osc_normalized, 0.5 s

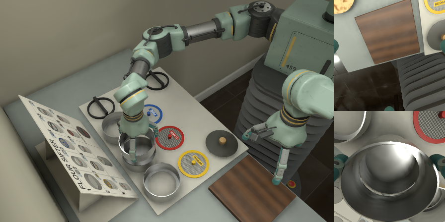R 577 -337 978, -2 -2 -100, -5 100 -2, 119, tips 0 -68 148, 58 33 148, -59 33 147. L 449 52 1140, 0 0 -100, 0 -100 0, 142, tips 0 82 147, 71 -41 147, -71 -41 147. Base. Camera 942 74 1795, -50 -39 -77, -62 78 1

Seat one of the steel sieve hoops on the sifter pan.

[-0.001, 0.000, 0.019, 0.014, -0.017, -0.001, -0.46, 0.000, 0.000, 0.000, 0.000, 0.000, 0.000, 0.000, 0.000, 0.000, -0.002, 0.000, 0.001, 0.000, 0.000, 0.000, -1.00, 0.000, 0.000, 0.000, 0.000, 0.000, 0.000, 0.000, 0.000, 0.000, 0.000, 0.000, 0.000]
